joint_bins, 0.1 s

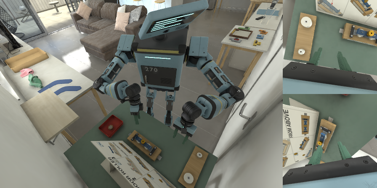R joints 76 26 -66 113 -127 96 154, 462 -63 148, 35 14 -93, -92 -15 -37, 50. L joints 72 44 -60 106 -119 84 29, 521 205 127, 34 -15 -93, -41 -91 0, 50. Torso joints 498. Base. Camera 891 150 877, -65 -25 -72, -27 96 -9

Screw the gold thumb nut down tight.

done
